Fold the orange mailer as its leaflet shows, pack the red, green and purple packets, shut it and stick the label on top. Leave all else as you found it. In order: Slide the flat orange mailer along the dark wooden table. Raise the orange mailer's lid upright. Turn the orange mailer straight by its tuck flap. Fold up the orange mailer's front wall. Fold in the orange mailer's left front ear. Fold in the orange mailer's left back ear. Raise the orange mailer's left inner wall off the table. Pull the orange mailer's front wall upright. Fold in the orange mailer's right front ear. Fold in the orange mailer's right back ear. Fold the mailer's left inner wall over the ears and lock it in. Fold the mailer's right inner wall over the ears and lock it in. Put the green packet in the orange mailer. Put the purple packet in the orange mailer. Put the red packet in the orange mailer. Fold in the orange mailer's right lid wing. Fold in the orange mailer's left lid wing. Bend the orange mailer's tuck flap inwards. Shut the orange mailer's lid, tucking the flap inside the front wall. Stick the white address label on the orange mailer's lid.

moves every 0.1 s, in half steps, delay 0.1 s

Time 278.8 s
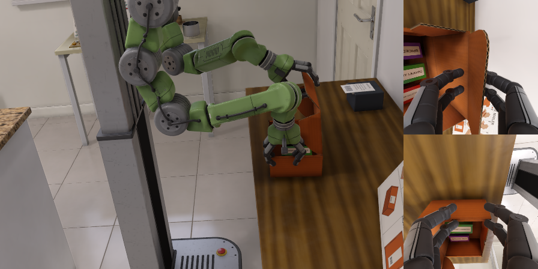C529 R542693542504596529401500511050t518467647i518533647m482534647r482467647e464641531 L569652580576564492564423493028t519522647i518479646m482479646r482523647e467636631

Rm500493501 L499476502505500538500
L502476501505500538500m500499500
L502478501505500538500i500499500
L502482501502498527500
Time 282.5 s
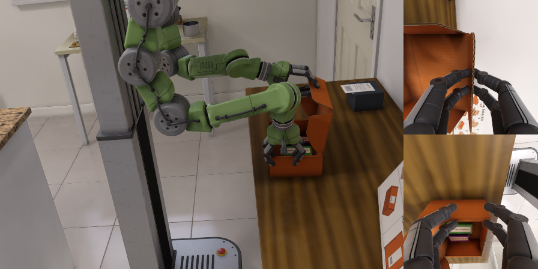C529 R542693542504595529401500511050t518467647i518533647m482532646r482466647e464641531 L572653580595529490529404497000t519507646i518493645m482494645r482507646e458641640

Rr500504500 L502552504498500466500
Rm500493501 L508556502496500472500
L512552500498502480500
L511536502499502490500
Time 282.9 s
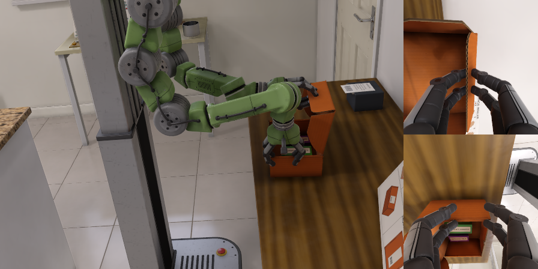C529 R542693542503596529401500511050t518467647i518533647m482532646r482466646e464641531 L573661580599508489508400499000t519506646i518492646m482492647r482506646e458644641

Rm500494501r500505501 L506522501i500519490m500518490
hold
hold
L504502500500500500500
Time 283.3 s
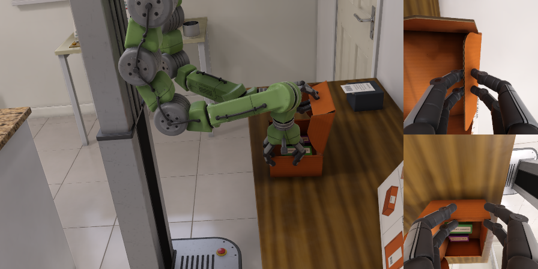C529 R542693542504596529401500511050t518467647i518533647m482533647r482467647e464641531 L573662580599506488506400499000t519506646i518492647m482492647r482507646e458644640

hold
Rr500504500
Rm500494500
L504502500500500500500
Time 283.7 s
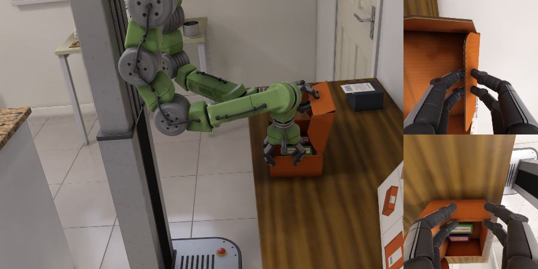C529 R542693542504596529401500511050t518467647i518533647m482533647r482467647e464641531 L573661580599505488505400499000t519506645i518492647m482492647r482506645e458644640

hold
Rr500504500 Lt500488495m500519490r500482492
hold
Lt500489495i500518491m500517491r500484493
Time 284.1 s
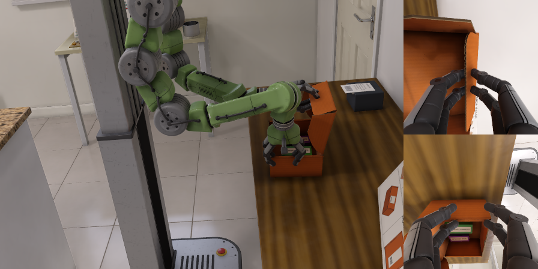C529 R542693542504596529401500511050t518467647i518533647m482533646r482467646e464641531 L573661580599504489504400499000t519506646i518492646m482492646r482506646e458644640

Lt500495498i500508497m500508497r500493497
Lt500500499i500499500m500499500r500500499
Lt500501500r500501500
Lt500501500i500498500m500498500r500501500
Rm500493501 Lt500502500i500498500m500498500r500501500
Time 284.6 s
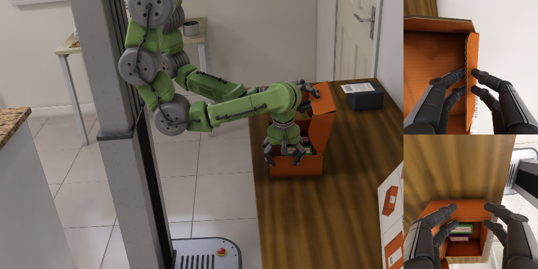C529 R542693542504596529401500511050t518467647i518533647m482533646r482467646e464641531 L573661580599504488504400499002t519508646i518490647m482490647r482509646e458644640

Lt500503500i500496500m500496500r500503500
Lt500510500i500491500m500491500r500510500
Lt500518500i500486500m500486500r500517500
Lt500524499i500483500m500483500r500524499
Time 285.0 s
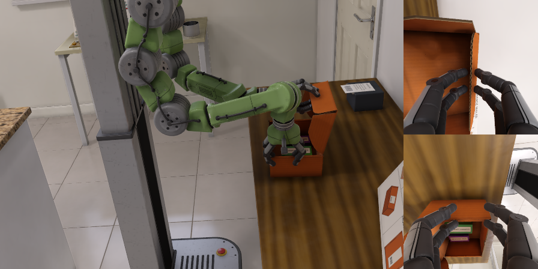C529 R542693542504596529401500511050t518467647i518533647m482533646r482467646e464641531 L573661580599504488504400499021t519519647i518482647m482482647r482519647e458644640

Lt499522498i500486500m500486500r500523498
Lt500509500m500491500r500517498
Lt500498501r500504500
L499504502500500504500t500494501r500495501
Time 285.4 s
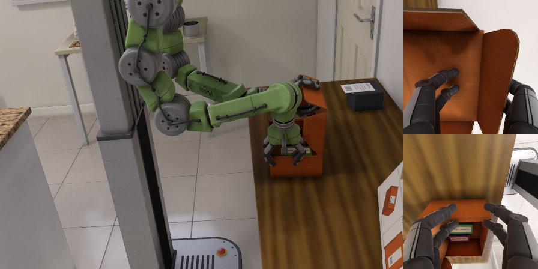C529 R542693542503596529401500511050t518467647i518533647m482533646r482467646e464641531 L573661580599505488505400499052t519537646i518469647m482469647r482541645e458644640

L492508502501500510500t500494501r500491502
L475500499502500515500t500495500r500493501
L458482496502498515500t500498500r500500501
L443462498504498521500t500495498i500508498m500508498r500494498
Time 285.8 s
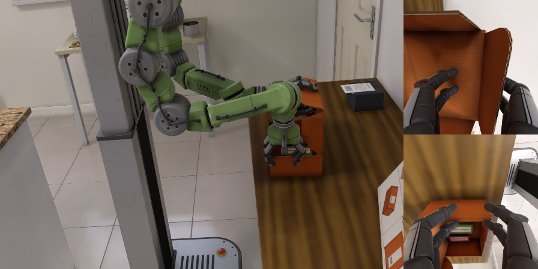C529 R542693542503596529401500511050t518467647i518533647m482533646r482467646e464641531 L570661580599512489512401498048t519533647i518468647m482468647r482534647e457643642

L435448503503500530500t500499500i500499500m500499500r500498500
L447442505503500537500i500498500m500498500
Rm500492501 L469440505504500540500t500502501
Rr500504501 L487440502504500540500t500501500
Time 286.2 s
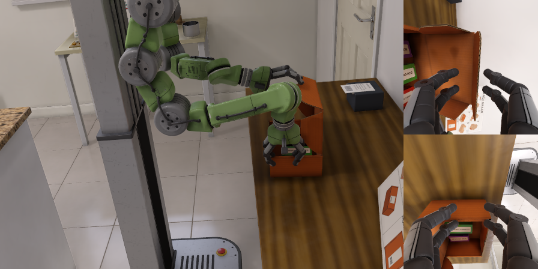C529 R542693542503596529401500511050t518467647i518533647m482533646r482467646e464641531 L557650580593536490536407496047t519531647i518469647m482469647r482532647e455638648

L498440499505500538500
L505446499505500538500
L508452498505500538500
L523460497505500541500
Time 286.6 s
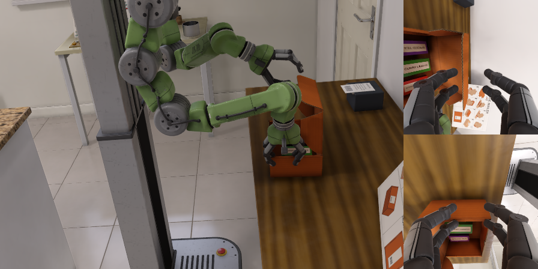C529 R542693542504596529401500511050t518467647i518533647m482533647r482467647e464641531 L556640580580560491559420493048t519532647i518468647m482468647r482532647e461636638

L543466496505500541500
L562472494505500538500
L575480492505500538500
L582488492504500540500
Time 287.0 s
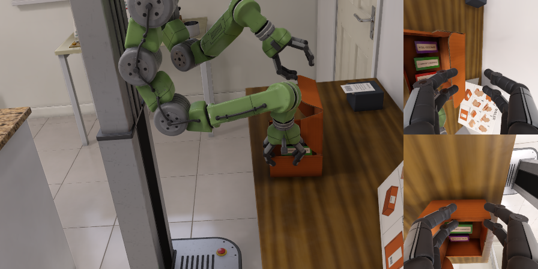C529 R542693542504596529401500511050t518467647i518533647m482533647r482467647e464641531 L566634579560579493579439491048t519532647i518468647m482468647r482532647e480629621

L582498492504500540500
Rr500503500 L582516492505500538500
L582530492505500538500
L575548492505500538500
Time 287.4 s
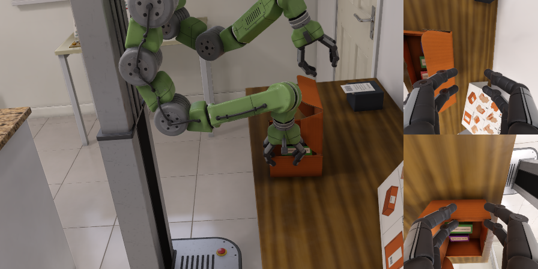C529 R542693542503596529401500511050t518467647i518533647m482533647r482467647e464641531 L582636577536593496593464489048t519532647i518468647m482468647r482532647e502617611

L564566495505500538500
Rm500492500r500503500 L543588498503500537500
L522600502504498535500
L481588505503498530500
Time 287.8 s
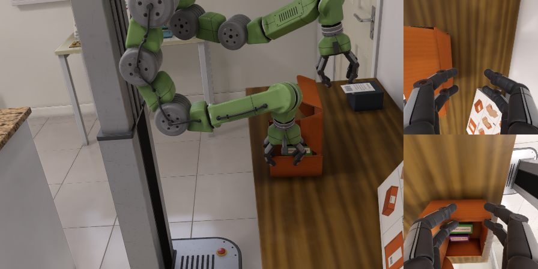C529 R542693542503595530401500511050t518467647i518533647m482534647r482468646e464641531 L591652576510600499599490489048t519532647i518468647m482468647r482532647e518610607

L436560508503500525500
L407536511503500518500
Rm500490500r500501501 L394524512502500513500
L394528512501500510500
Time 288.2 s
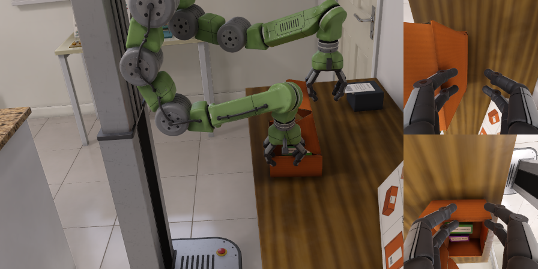C529 R542693542503595530401500511050t518467647i518533647m482534646r482468646e464641531 L575660578496600501599504489047t519532647i518468647m482468647r482532647e510614610

Rr500501501 L398536513501500510500
Rm500490501 L428530510502500508500
L469516505
hold
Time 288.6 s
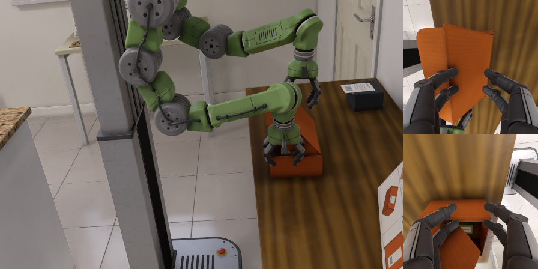C529 R542693542503596529401500511050t518467647i518533647m482533646r482467646e464641531 L560665580492600501599508489047t519532647i518469646m482469646r482532647e499619614

L502504501
Li500498501
Lm500498501
L479508504499500497500
